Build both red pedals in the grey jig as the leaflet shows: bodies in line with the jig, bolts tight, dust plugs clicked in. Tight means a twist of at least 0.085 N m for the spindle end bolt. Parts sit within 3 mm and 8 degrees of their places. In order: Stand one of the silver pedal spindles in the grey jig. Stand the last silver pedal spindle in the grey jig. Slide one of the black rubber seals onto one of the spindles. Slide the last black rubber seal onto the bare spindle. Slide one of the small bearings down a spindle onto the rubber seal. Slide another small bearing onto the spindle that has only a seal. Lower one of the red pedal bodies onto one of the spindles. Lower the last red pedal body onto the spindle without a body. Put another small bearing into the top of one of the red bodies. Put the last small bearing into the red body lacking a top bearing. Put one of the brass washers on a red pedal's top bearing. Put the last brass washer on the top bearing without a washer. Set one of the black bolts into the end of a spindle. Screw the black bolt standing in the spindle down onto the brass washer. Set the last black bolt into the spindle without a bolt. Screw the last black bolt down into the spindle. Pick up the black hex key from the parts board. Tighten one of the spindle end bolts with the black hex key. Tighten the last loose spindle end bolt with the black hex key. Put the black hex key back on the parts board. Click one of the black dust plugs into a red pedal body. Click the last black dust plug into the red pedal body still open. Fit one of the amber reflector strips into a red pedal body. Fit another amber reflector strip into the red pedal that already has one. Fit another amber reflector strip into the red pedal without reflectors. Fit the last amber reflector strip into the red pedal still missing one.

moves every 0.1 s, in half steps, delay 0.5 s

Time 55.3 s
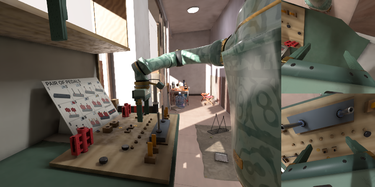C508 R502552416502600500473500404110e555484461 L467489290499600500475500403110e503455229

R463482602
R465486601e472494488
R465488601
R466494596
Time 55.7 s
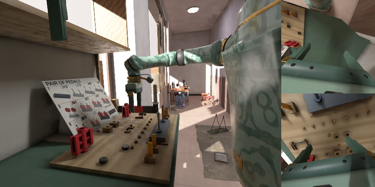C508 R493547437502600499473500404110e559483463 L467489290499600500475500403110e503455229

R469506587
R478516557
R490522527
R497518508 L503498499
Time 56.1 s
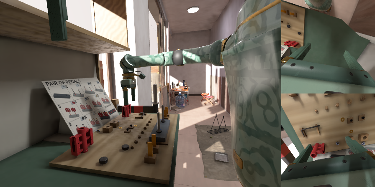C508 R485543460502600499473499404110e555483461 L467489290499600500476500403110e503455229

R499506502
hold
hold
hold
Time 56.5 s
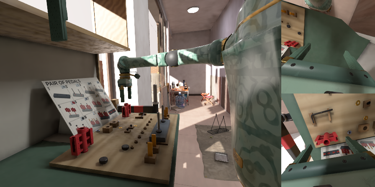C508 R478544477502600499473499404110e546485456 L467489290499600500475500403110e503455229

hold
R500510500
R500524500
R500540500
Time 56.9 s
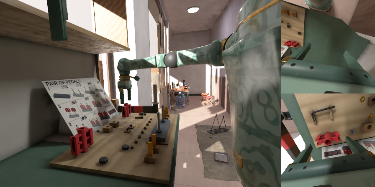C508 R478546479502600500473500404110e545486455 L467489290499600500475500403110e503455229

R499548502
R502540501
R501524498
R500510500
